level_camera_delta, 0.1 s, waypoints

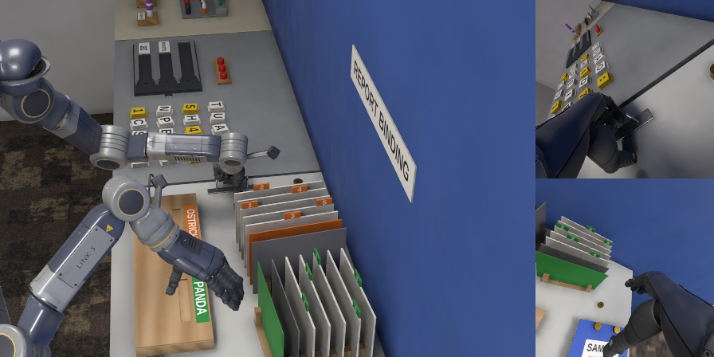R -117 995 1054, 0 100 0, 99 0 -12, 96, tips 15 -12 123, 21 106 124, 4 106 125, -13 107 122, -28 104 102. L -90 1279 1738, 0 100 0, 16 0 -99, 14, tips 17 -26 106, 18 -67 107, 6 -44 74, -10 -40 66, -21 -39 59. Base. Camera 2135, 0 58 81, 100 0 0

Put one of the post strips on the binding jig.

R500500501 L500502500499500500497t501496500i500503501m500500500r500500500l500500500 B500500500
